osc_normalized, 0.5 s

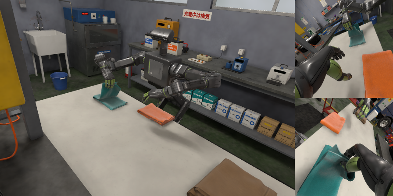R 480 -102 941, -1 -3 -100, 0 100 -3, 1, tips 17 43 123, 21 60 126, 3 58 126, -13 51 122, -28 52 110. L 435 297 966, -3 -31 -95, -46 85 -26, 67, tips 15 -6 124, 21 -88 125, 4 -88 125, -13 -88 122, -27 -87 110. Base. Camera 1200 983 1549, -64 -61 -47, -72 69 8

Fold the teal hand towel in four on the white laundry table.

[-0.021, 0.191, -0.107, -0.515, -0.001, 0.000, 1.00, 0.000, 0.000, 0.000, -0.003, -0.006, 0.004, 0.000, 0.000, 0.000, 0.000, 0.000, 0.000, 0.000, 0.000, 0.000, 0.000, 0.000, 0.000, 0.000, 0.000, 0.000, -0.41, 0.000, 0.000, 0.000, 0.000, 0.000, 0.000, 0.000, 0.000, 0.000, 0.000, 0.000, 0.000, 0.000, 0.000, 0.000, 0.000, 0.000, 0.000]
